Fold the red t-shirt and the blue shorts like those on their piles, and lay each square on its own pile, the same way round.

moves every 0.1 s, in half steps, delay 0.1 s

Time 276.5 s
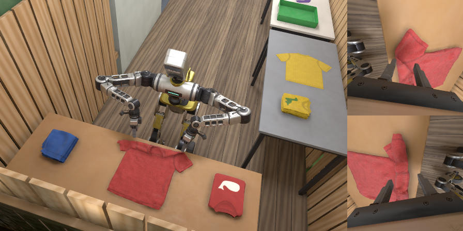C551 R467865502504594466497535594070e408816566 L547865477478593470450463422047e630803503

R504484475508470509505 L483484487504530486500
R505486472508468509500 L480486486504532486500
R505486472508468509504 L479486484505532488500
R503486473509470508500 L477488481505530488500
R502488471509470508506 L477490481504530486500
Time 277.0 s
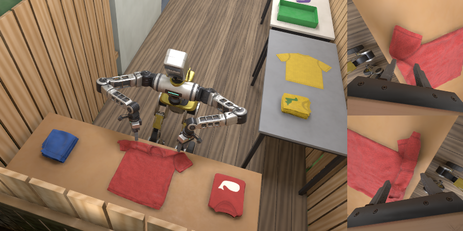C551 R468860494505597475465525590079e412813557 L541861473483597480423475441047e621799497

R501492469508470509500 L476492482504532486500
R502494471508470509505 L476492482504532486500
R502496471509470511500 L477496481505530488500e457488485
R500496472508468509504e524488470 L478498482505530488497e460490486
R499500475508468507500 L478498482504532491500
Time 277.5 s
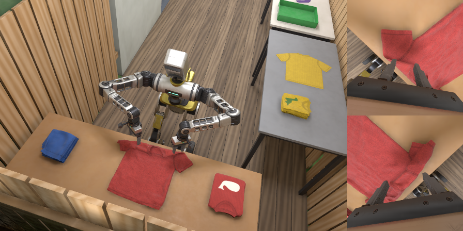C551 R468859487502599484441514580094e417812549 L535859468490599488408486462047e611797493

R499502475507468505504 L478502482503532494500
R499506475506468503500 L478506482503532494500
R499508475506468503503 L478510482505532493500
R499512478506468503500 L478512482505534493500
R499514478506468503505 L478514482504534495497
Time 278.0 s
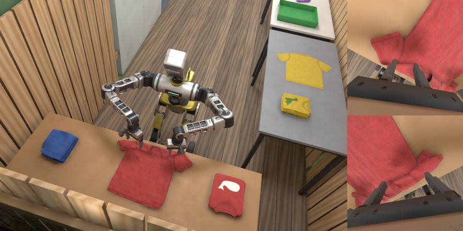C551 R468861480502600492418506557101e423812542 L529861463495600495400495495044e600799489

R498516476506468503500 L478516482504532495500
R498518476506468503504 L478518482504532495500
R497522479506466503500 L478522482505532493500
R498522480506468503500 L478522482503530494500
R497514488505482501500 L485514490502520496500
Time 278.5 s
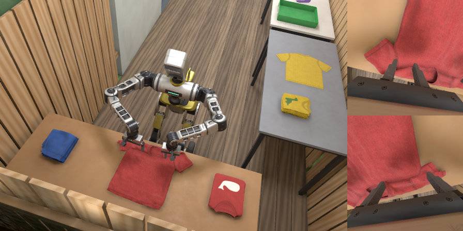C551 R467865474501600498405501532110e428814537 L524866459499600500402499521041e592803486

R500504496503494501500 L496504498
hold
R500500500
R500504500498500501497 L500502500498498501497
R506520499 L500518504
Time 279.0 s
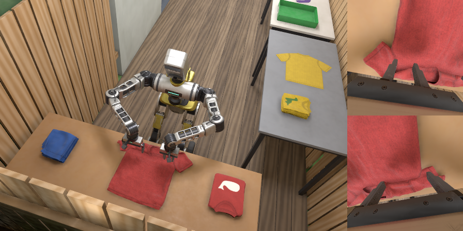C551 R467866473500600500404500527110e430815535 L523867458500600501404500527041e588804486

R511536498500500500494 L501536509500500500497
R512542497 L499544510e498514497
R511540498500502500496 L499540510e499510498
R509536499 L498534513
R509532499498500501497 L500532512498498501495
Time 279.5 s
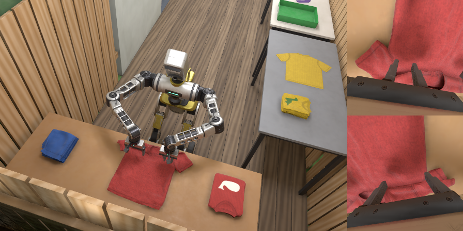C551 R470876473500600500404500527100e430819534 L522876460500600500404500527035e588807485

R507528500 L501528509
R504524502500500500500 L502522508
R502518503 L501518506
R502516503 L501516506
R502514503 L502514503
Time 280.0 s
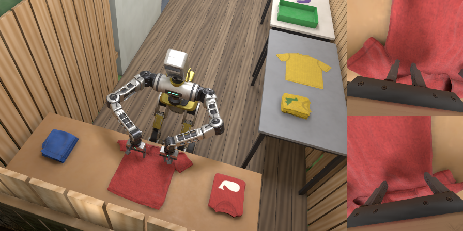C551 R471883473500600499404500527097e431822533 L523883463500600499404500526030e589810484

R501512506 L502512503
R501508506 L500508504
R501504506 L501506506
R502502508 L502502508
R502502511 L503500510
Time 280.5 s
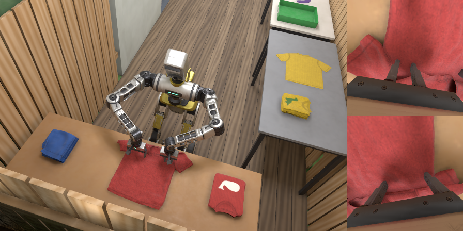C551 R471885475500600499404500527097e430823534 L523885464500600500403500526030e589811484

R503500512 L503500512
R504500514 L504500514
R506500518 L505500516
R506500518e490492510 L506500518
R505500520 L506500522
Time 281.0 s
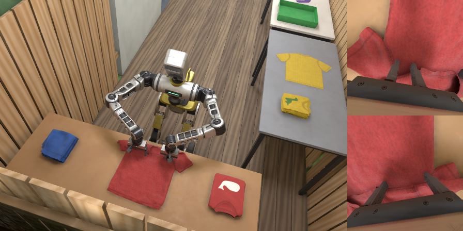C551 R473885479500600499404500527097e428823536 L524885468500600499404500526030e592810485

R507500524 L506500522
R508500526 L507500524
R509500527 L508500526
R508500530 L509500527
R508500530 L508500530
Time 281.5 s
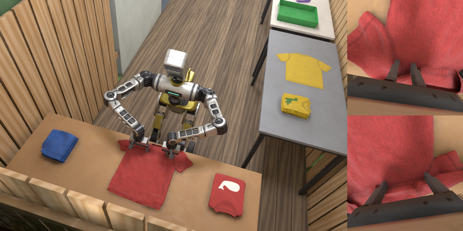C551 R475885486499600499404500527097e425822538 L526885475500600499403500526030e594809485

R509500532 L508500530e506488503
R509500532 L508500530
R506500519 L506500519
hold
R500500500 L500500500
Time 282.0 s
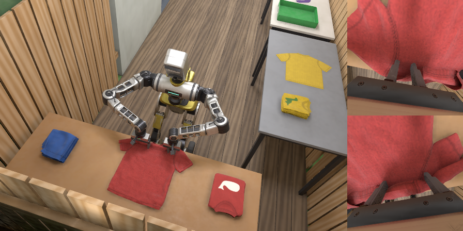C551 R476885492499600499404500527097e423822540 L528885481500600499404500526030e596807486

hold
R499500503 L499500503
R502500511 L502500511
R505500520 L505500520
R505500525 L507498524
R503500526 L507500524
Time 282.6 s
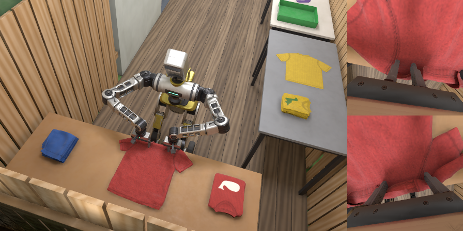C551 R477885495500600499404500527097e422822541 L528885484500600500404500526030e597807486

R502500527 L507500524
R502500527 L508500526
R502500527502500499500 L508500526502502499500
R502500527 L508500526
R502500527 L508498526
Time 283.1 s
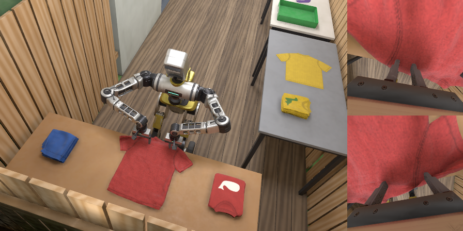C551 R477885503500600500404500527097e419822545 L530885491500600500404500527030e598806486

R502500527 L508498526
R501500530 L508500526
R500500532 L508500526
R498498533 L506498527
R497498534 L506498527
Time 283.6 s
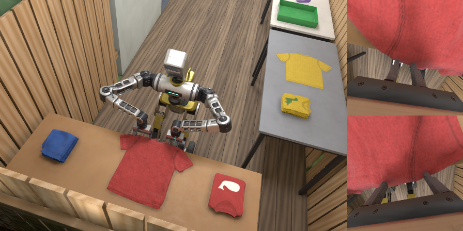C551 R478885511500600500404500527097e416822549 L532884498500600500404500527030e600806487

R497498534 L507498528
R496498533 L508498526e499490503
R495498528 L508498523
R493498525 L506498519
R494492522 L506492515
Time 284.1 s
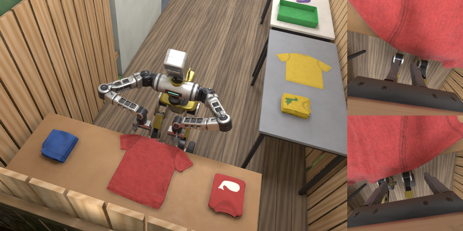C551 R477884519500600500404500527097e414822553 L534884504500600500404500527030e600804487

R492484518 L508484514
R494476517e491482517 L511476512
R493470516 L515470510
R494464513 L517464506
R492462509 L516462504
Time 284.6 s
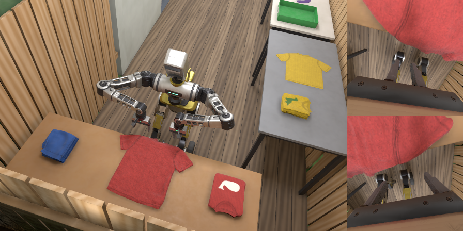C551 R474877524500600500404500527097e411818558 L538877507500600500404500527030e604801489

R494474506 L510476501
L503492501
hold
hold
B501500499
B509500493
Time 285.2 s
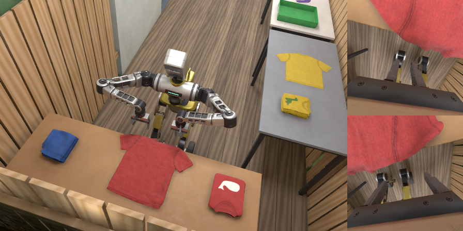C551 R474874525500600500404500527097e411817560 L539874508500600500404500527030e606799491

B523500481
B538499468
B549498458
L497500499 B556497453
R498500501 B557498452
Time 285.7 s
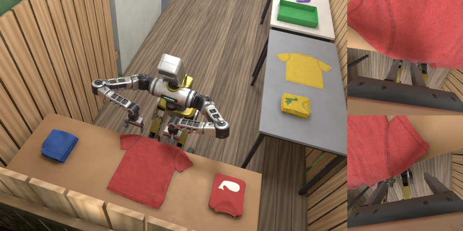C551 R459874513500600500408500539097e401817556 L522874489500600500408500539030e586799463

L499500498 B551498456
B541499465
B526499477
B511499490
R503498501
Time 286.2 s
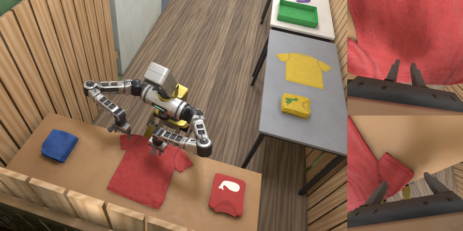C551 R444874504500600500413500549097e392817553 L504874472500600501413500549030e566799441

hold
L502500499
hold
hold
hold
R496496493500498500494 L488482470495498503503
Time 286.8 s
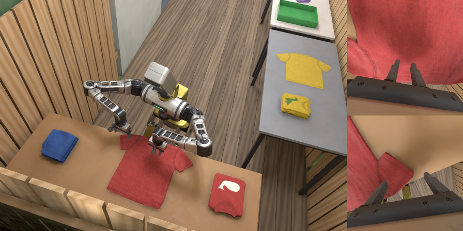C551 R445874505500600500413500549097e392817553 L504874473500600500413500549030e566799441

R495494487500494500488 L476466442490496506505
R494494485500492500500 L470460432488496507500
R492494486500492500494 L468464433487496505500
R493494488500492500500 L463468436487496505500e491484505
R495496487500494500493 L461474440487496505505e486484504
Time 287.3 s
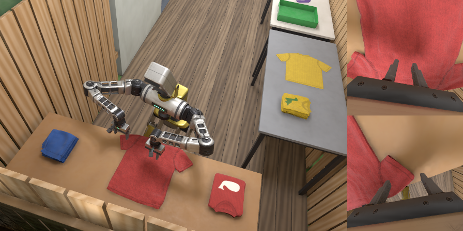C551 R443872502500600500410500544079e392816552 L499866460496600492411500546035e568797442

R494496490500494500500 L460478442488496507500e480490502
R495498491500492500494 L459480445488496507503
R496498493498492501500 L457484449486496508500
R496498493498494501494 L456488451485496506500
R495498496500494500500 L455492454487496505500
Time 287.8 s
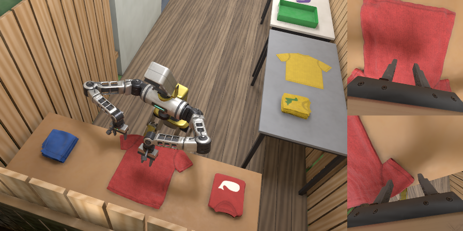C551 R442872499500600500408500538066e392816551 L488860444491598480410500543043e563795442

R496500498500494500500 L454496457488496507500
R496500500500496500500 L453500458490496506500
R497500502500498500496 L450504462489498504503
R497502502 L445508465490498503500
R498504501 L442510467491496505500e448504507
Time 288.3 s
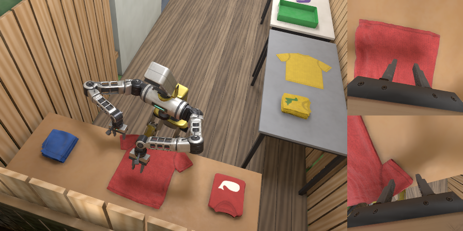C551 R441871499500600500406500534056e392816552 L475859432487594469408500540046e553796442

R498504501 L438514469491496505500
R499504503500500500496 L434518473490498503500
R498506504 L429522476490498503500
R498508504 L426526480491498505500
R499508505 L425530481491496505500
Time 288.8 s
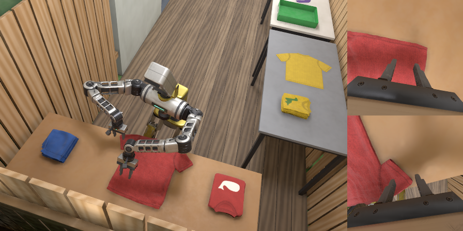C551 R440873499500600500406500534052e392817553 L456864424485591461407500537046e533801445

R500508507500500500496 L421534483490496503500
R500510507 L419538487490498503500
R500510507 L425538490491498505500
L453524495
L483508498497500502500
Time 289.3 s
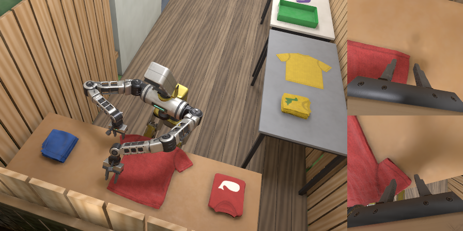C551 R440875501500600500406500534048e391818554 L437873420484587454406500534046e516810452

hold
hold
R502512503 L499512503500500500497
R504522507 L499524505
R504524507 L499528505
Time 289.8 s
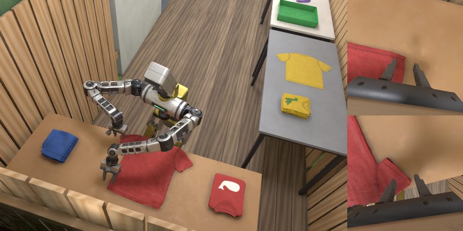C551 R440876501500600500406500534048e391819554 L435875420483587453406500534043e514812453

R503522505 L499522503
R502520503 L499520503
R501518502502500499500 L499520503
R501516502 L500516500
R500514500 L500514500
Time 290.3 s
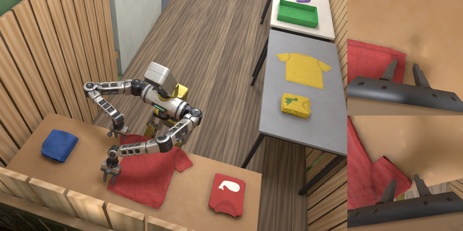C551 R441882503500600500406500534048e391821554 L434881421483587453406500534043e513815453

R500512500 L500512500
R500512500 L500510500
hold
L500502500
hold
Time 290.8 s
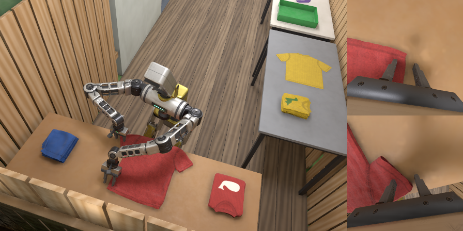C551 R441885503500600501406500534048e391823554 L434884421483587453406500534043e513816454

hold
R500500500
R500502500 L499502498
L499504498
R500502500 L499506498
R500502500 L499504498
L499506498
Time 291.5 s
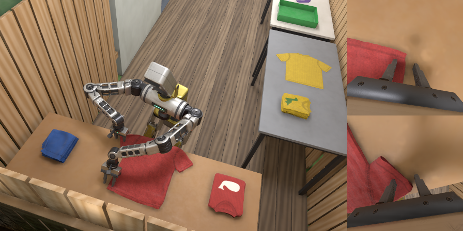C551 R441885503500600501406500534048e391823554 L434884421483587453406500534043e512817454

R500502500
R500504500
R502504499 L502506499
R503502498 L503506498
R505502497500500500493 L505506497500500500493
R507502496 L507506496
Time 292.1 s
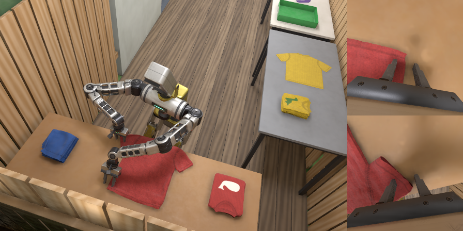C551 R442886503500600500406500534048e391823554 L434885421483586453406500534043e512817454

R507502496500500500486 L507506496503500501494
R506502499 L507506496
R506502499500500500479 L507506496500500500494
R507502496 L508506498500500500500
R505502497500500500492 L506506499500500500492
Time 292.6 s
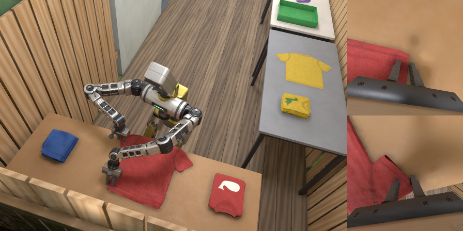C551 R444886502500600500406500534027e392824551 L436884420483586452406500534024e514816452

R505502497 L505506497
R506504499500500500493 L505506497502500499495
R508506498 L507508496
R508506498500500500496 L507508496502500499497
R507504496 L508508498
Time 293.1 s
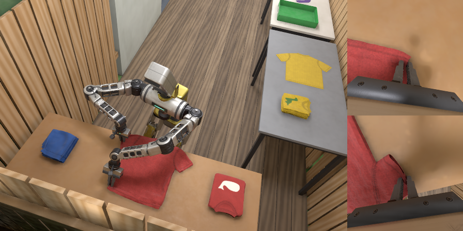C551 R445886501500600500406500534006e392824549 L437884419483586453406500534006e515816452

R503504498500500500495 L505508497500500500495
R502506499
hold
hold
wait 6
R502490499 L503502498502500499500
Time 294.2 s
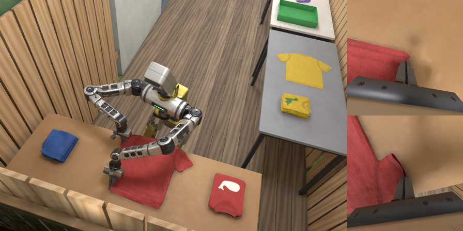C551 R446886501500600500406500534002e392824549 L438884419483586452406500534002e516816451

R503472498502498499500 L503494498
R506462499 L503488498
R510460497 L502484499
R513462495 L503484498
R518462492 L507486496
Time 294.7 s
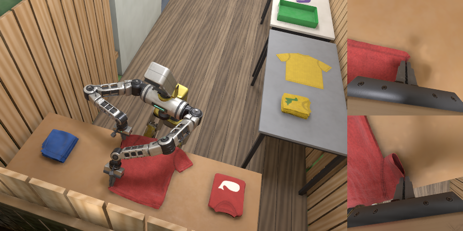C551 R448877500501600500406500533002e393820547 L439882419483587453406500534002e517814451

R523462492 L510486497
R529462490 L510486497502498499500
R534462487 L511486496
R540464486 L515486494500500500500
R546470483 L515486494
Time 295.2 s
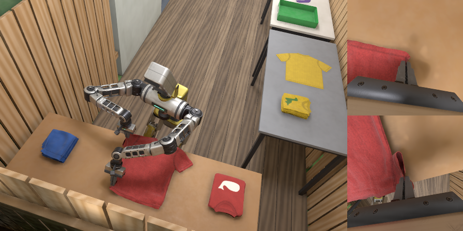C551 R457867497500600500406500533002e397814538 L442878417484587454406500534002e520811449

R547474482 L515490494
R544480484e529474458 L515492494
R540486486e526478464 L513494495
R537490488 L513494495
R536490486 L513496495
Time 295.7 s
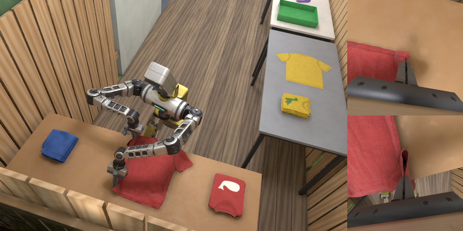C551 R467862494500600500406500533002e403809528 L445876416483587454406500534002e523809447

R536494486 L513498495
R538496485 L513500495
R540500486 L513500495
R542504485 L513500495
R542508485 L516502495
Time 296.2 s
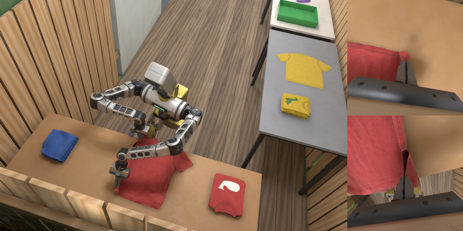C551 R478861490500600500406500533002e410808519 L449875415483587454406500534002e527808446

R544510484 L518502494
R544510484 L515502494
R544512484 L515504494
R546518483 L515508494
R547526485 L516510495
